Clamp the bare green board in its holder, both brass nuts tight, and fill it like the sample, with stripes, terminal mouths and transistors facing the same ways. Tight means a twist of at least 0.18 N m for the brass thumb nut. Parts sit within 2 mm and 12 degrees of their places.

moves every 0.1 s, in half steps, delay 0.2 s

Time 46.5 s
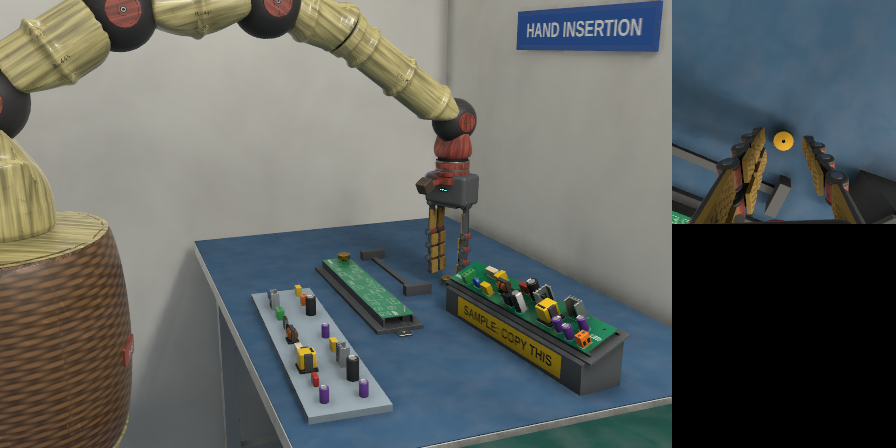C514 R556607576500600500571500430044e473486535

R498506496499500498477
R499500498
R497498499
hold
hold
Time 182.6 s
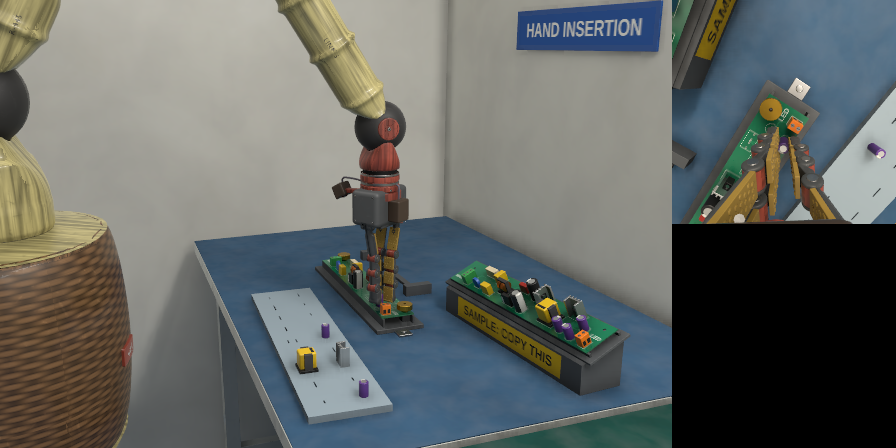C514 R519604530500600500440500420010e456452512

hold
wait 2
R499498498500500500510
R499498498501500502505
hold
hold
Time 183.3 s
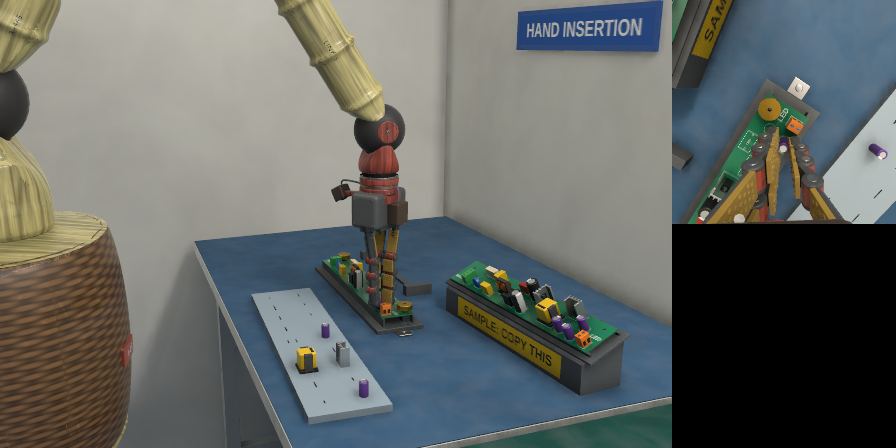C514 R519605530500600500440500420010e456453512

hold
hold
R497486497
R497468497
R489460490499486498509
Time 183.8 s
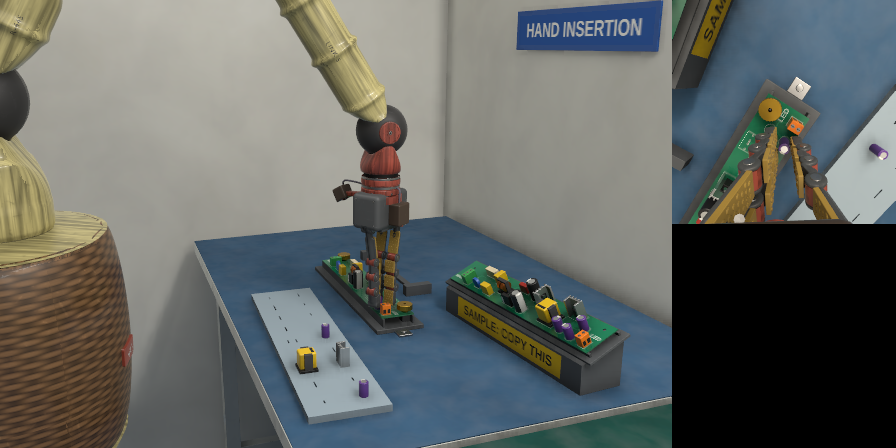C514 R519605530499600500440499420015e456453512

R472468473500462500500
R458482460501436502500
R453492453503416501500
R450496452502404499500
R449498450500398500500
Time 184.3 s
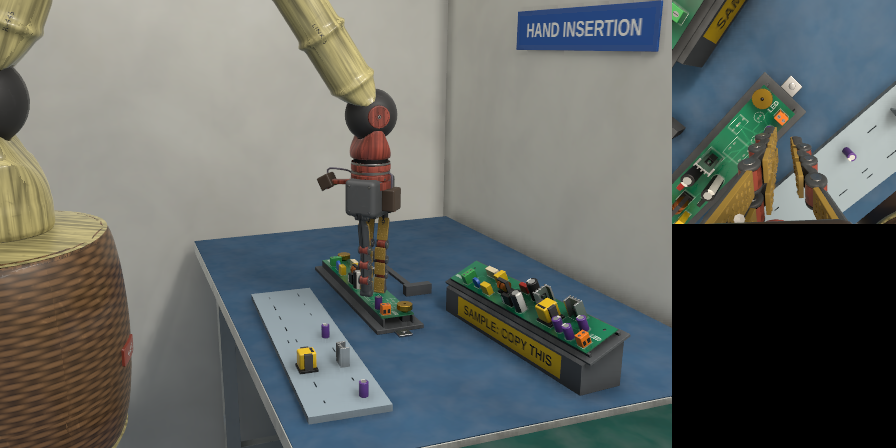C514 R514598525500600500463500407015e451447508

R450500452500402500500
R451500454501408502500
R458502460499430503500
R472508471498462501500
R484510485500484500500
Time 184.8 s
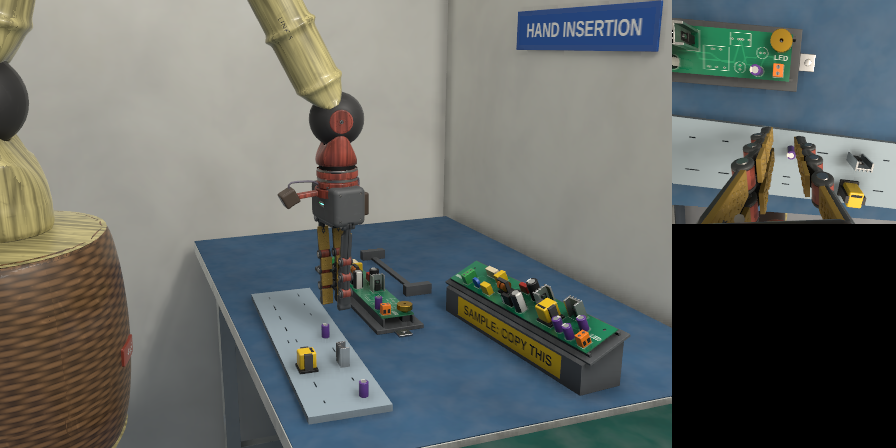C514 R501599513500600500550500413024e445442502

hold
hold
hold
hold
R497508497
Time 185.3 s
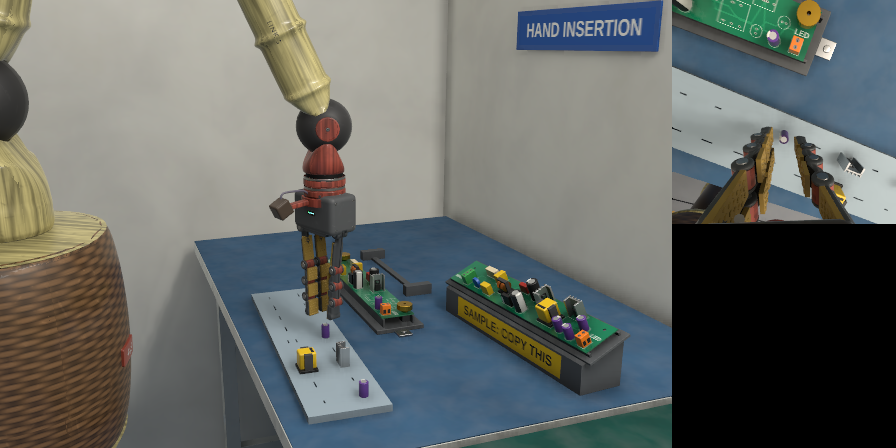C514 R497601509500600500565500424024e444441500

R497520497
R497526499
R499522498
R499516498
R497512497499500498482
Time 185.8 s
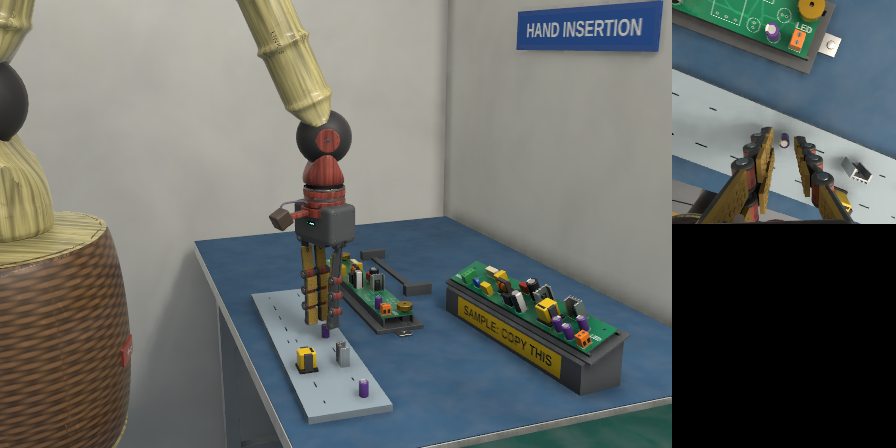C514 R497606509500600500565500424024e446444500

hold
Re517504503
R499496498
hold
hold
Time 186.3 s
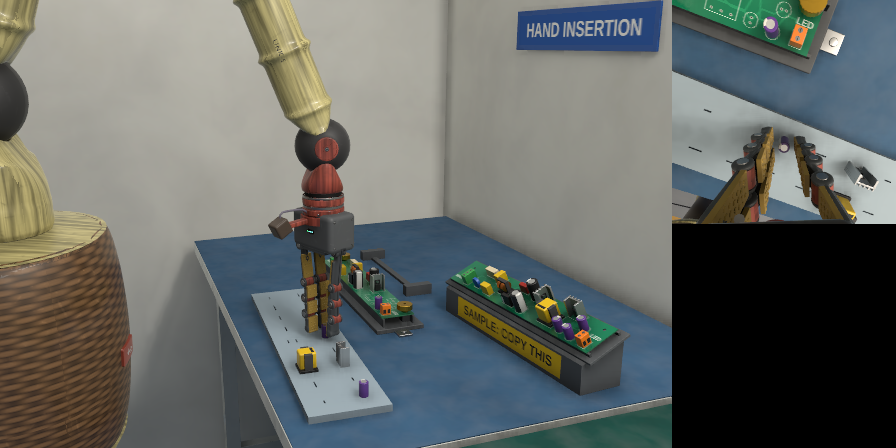C514 R497608509500600499565499424022e448446501

hold
hold
hold
R499486498
R500474500500502500500
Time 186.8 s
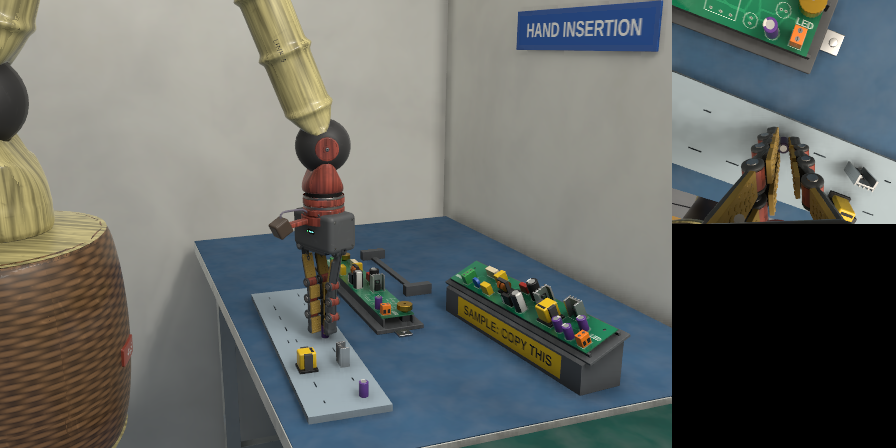C514 R497608509500600500565499424010e449446501

R508464512500516500500
R518460525500534500500
R530466537500558500500
R537476543500580500500
R535484543500590500500
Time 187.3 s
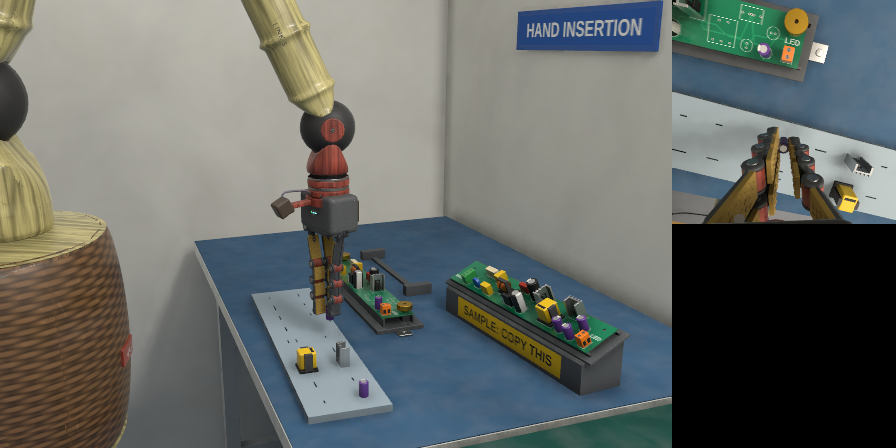C514 R500601513501600499550499413010e446442502

R535482543500592500500
R532482542502592499500
R532482542501592497500
R537484547499592498500
R537492549500586500500
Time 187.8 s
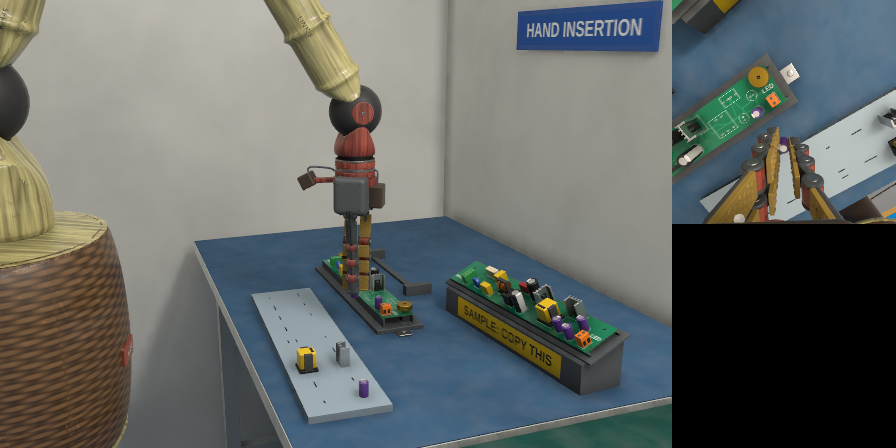C514 R510596525500600499469499405010e448444508

R531510541502554499500
R520528526
R509532509
R501524502
R497510499
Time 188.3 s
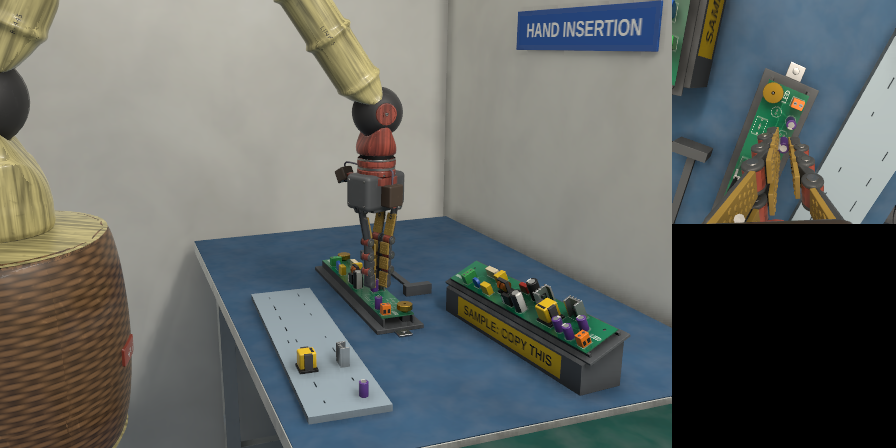C514 R518600536499600500427499432010e453449514

hold
hold
R499498498
hold
R499502498500502500500
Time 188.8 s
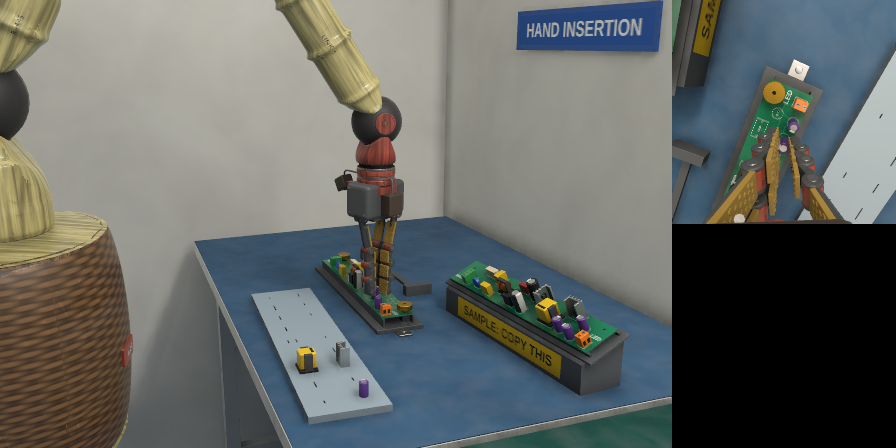C514 R518602536500600500427500431010e454452515

R497504499
R499504498
R501502497499500498500
R500498496
R498496496
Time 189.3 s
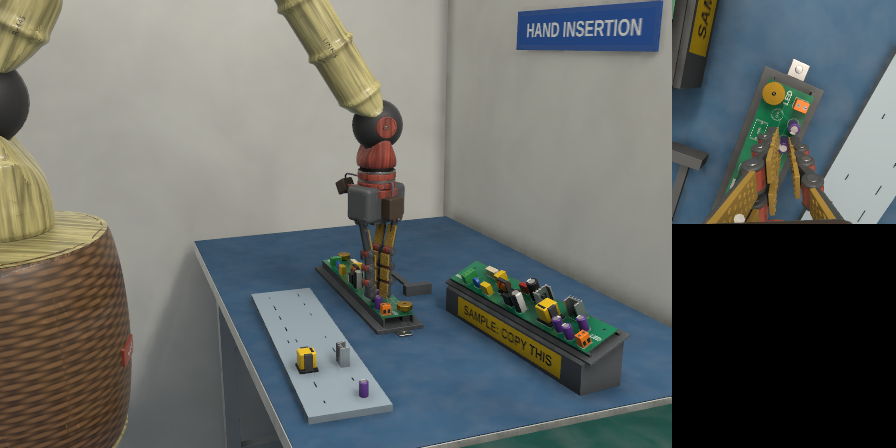C514 R518604536499600500427499432010e455453515

R498500496
R499502498
R499502498
hold
hold
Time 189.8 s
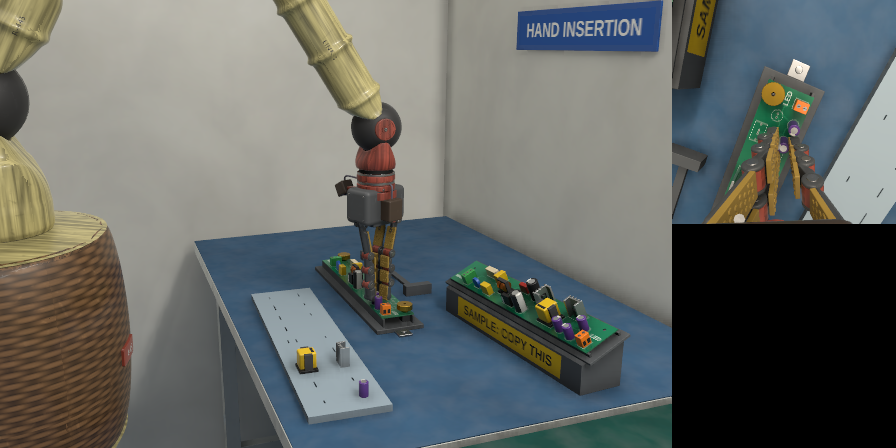C514 R518605536500600500427500432010e456453515

R499500498500500500510
R499500498500500500505
hold
hold
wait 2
R497484499
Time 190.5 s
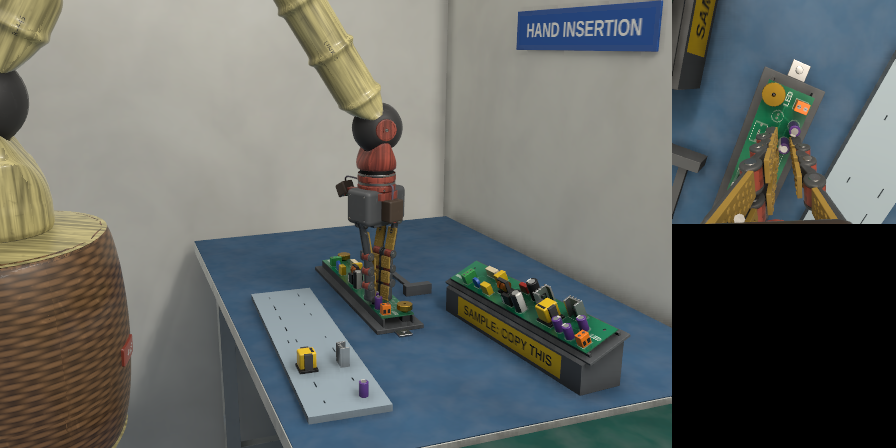C514 R518605536500600500427500432015e456454515

R497468499
R497456488
R496454471500498500500
R492462444500494500509
R488480411501490502500
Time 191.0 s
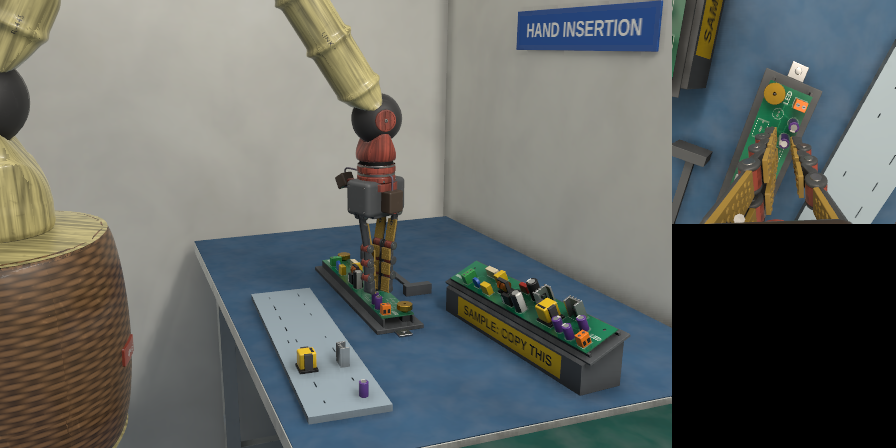C514 R518600535500600500427500432016e453450514

R487496388501484502500
R486500377500480500500
R485500375500480500500
R484500376500478500500
R484502376498478501500
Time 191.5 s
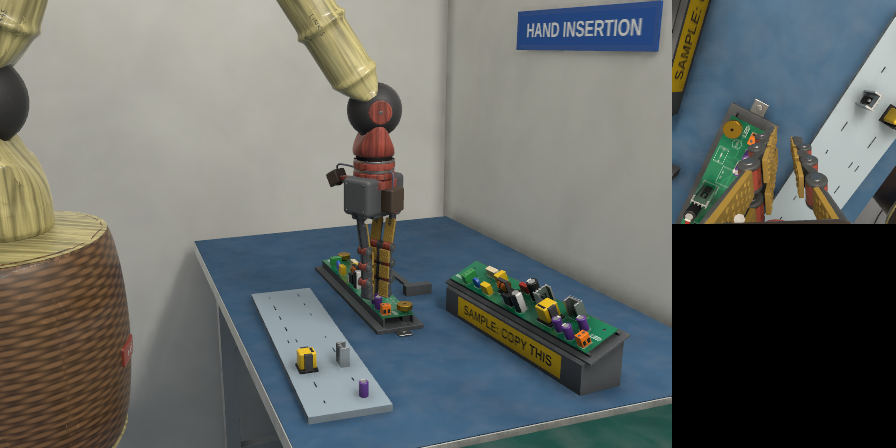C514 R516596511500600500435500424018e450444501

R485502375497478499500
R487502383497480499500
R487500394498484501500
R489502408498486501500
R491506425497490499500
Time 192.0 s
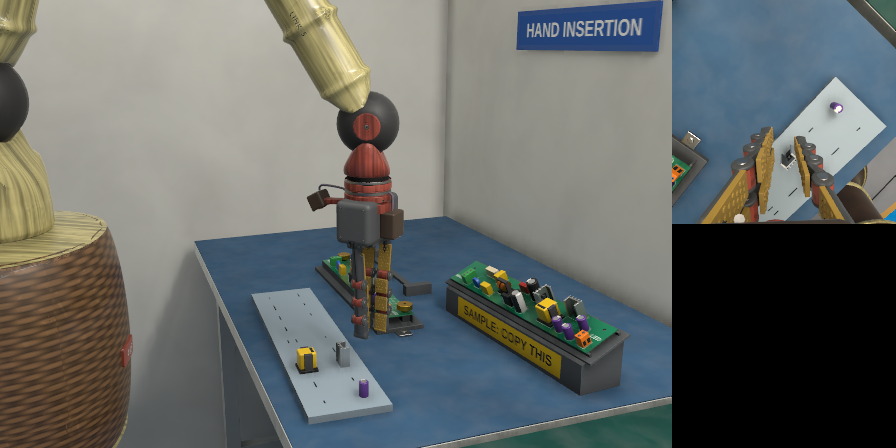C514 R512597478500600501451501413025e449443483

R492512449497494499500
R496516471
R497514488
hold
hold
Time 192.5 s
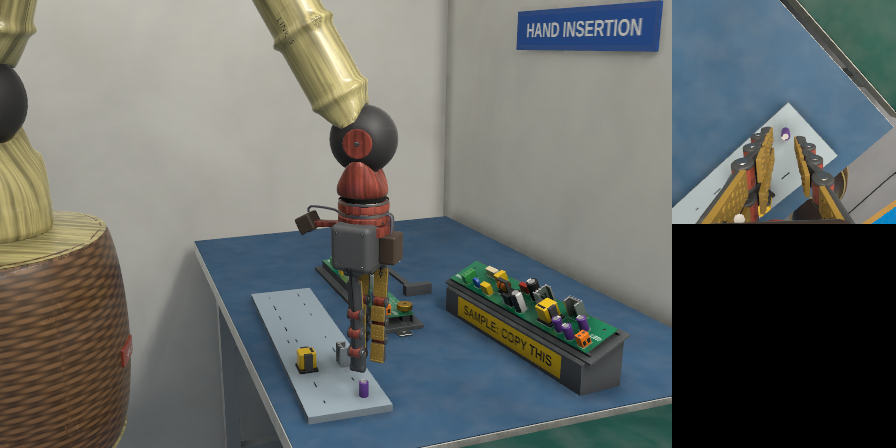C514 R510600460500600501458501409025e450446473

R498496501
R498498501500500500500
hold
hold
hold
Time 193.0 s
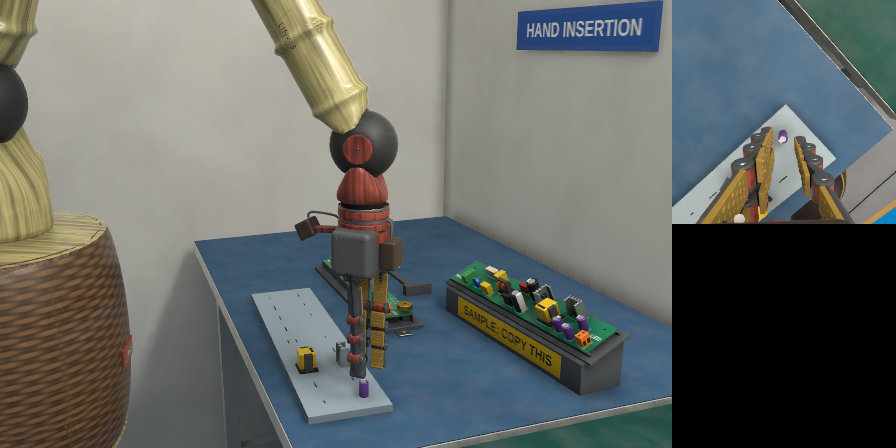C514 R510601460500600500458500409025e450446473

R498496501
R497496503
hold
hold
hold
R499506498
